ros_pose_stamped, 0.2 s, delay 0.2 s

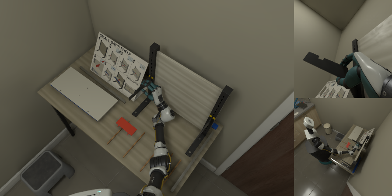R 665 -409 243, 87 49 1, 10 -20 97, 41, tips 15 18 124, 24 72 125, 7 76 125, -11 43 56, -22 42 51. Base. Camera -68 -132 1410, 48 -20 -86, -36 -93 2
pose: {position: {x: 0.6645, y: -0.4087, z: 0.2426}, orientation: {x: 0.422, y: 0.563, z: 0.650, w: 0.288}}
gripper: {position: 0.0406}
thumb: {thumb_x: 0.0155, thumb_y: 0.0183, thumb_z: 0.1244}
index: {index_x: 0.0238, index_y: 0.0719, index_z: 0.1254}
middle: {middle_x: 0.0070, middle_y: 0.0759, middle_z: 0.1253}
ring: {ring_x: -0.0106, ring_y: 0.0427, ring_z: 0.0556}
little: {little_x: -0.0220, little_y: 0.0417, little_z: 0.0506}
base: {forward: 0.0000, left: 0.0000, turn_left: 0.000}

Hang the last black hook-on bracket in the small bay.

pose: {position: {x: 0.6640, y: -0.4088, z: 0.2366}, orientation: {x: 0.422, y: 0.562, z: 0.650, w: 0.288}}
gripper: {position: 0.0261}
thumb: {thumb_x: 0.0176, thumb_y: 0.0501, thumb_z: 0.1152}
index: {index_x: 0.0219, index_y: 0.0560, index_z: 0.1214}
middle: {middle_x: 0.0058, middle_y: 0.0624, middle_z: 0.1212}
ring: {ring_x: -0.0108, ring_y: 0.0430, ring_z: 0.0552}
little: {little_x: -0.0216, little_y: 0.0417, little_z: 0.0506}
base: {forward: 0.0000, left: 0.0001, turn_left: 0.000}
